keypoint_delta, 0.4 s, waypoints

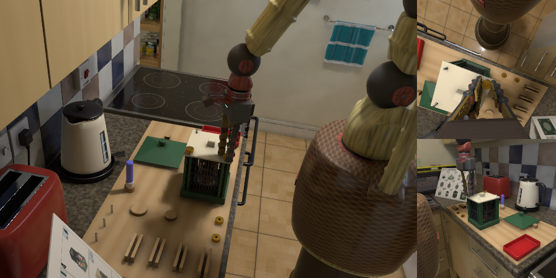R 123 629 923, -1 100 0, 25 0 -97, 22. Camera 1738, 6 54 84, 99 -11 0

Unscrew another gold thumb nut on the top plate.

R500500499484499474519499525
